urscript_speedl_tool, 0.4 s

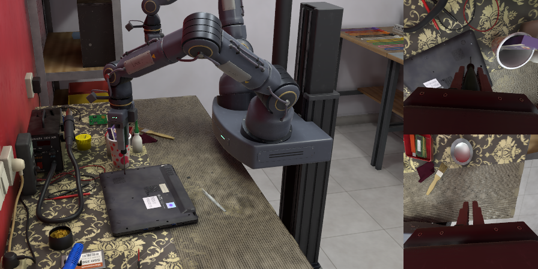R -186 515 1837, 0 100 0, -24 0 97, 8. L -233 621 1320, 0 100 0, 18 0 98, 26. Base. Camera 747, 0 41 91, 100 -1 0

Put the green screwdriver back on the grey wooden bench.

speedl(in_tool([0.000, 0.000, 0.000, 0.00, 0.00, 0.00]), a=5) # right
rq_move(235) # right
speedl(in_tool([-0.001, -0.003, 0.000, 0.00, 0.00, 2.05]), a=5) # left
rq_move(255) # left
set_base([0.000, 0.000, 0.000])
